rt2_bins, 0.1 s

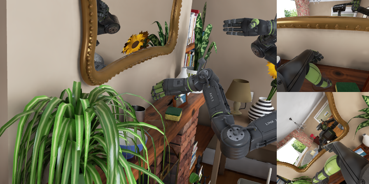R 379 -22 440, 44 89 -8, 90 -44 -3, 96, tips 15 -12 123, 21 106 124, 4 106 125, -13 107 122, -28 104 102. L 603 131 132, 43 -51 -75, -87 -44 -20, 80, tips 15 1 125, 21 -95 125, 4 -94 125, -13 -95 122, -27 -93 108. Camera 176 1538 581, 35 -89 -29, -92 -39 9

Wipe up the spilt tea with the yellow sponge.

0 128 128 128 128 128 128 0 128 128 128 128 128 128 128 128 128 128 128 128 128 128 128 125 112 121 131 129 117 34 128 128 128 128 128 128 128 128 128 128 128 128 128 128 128
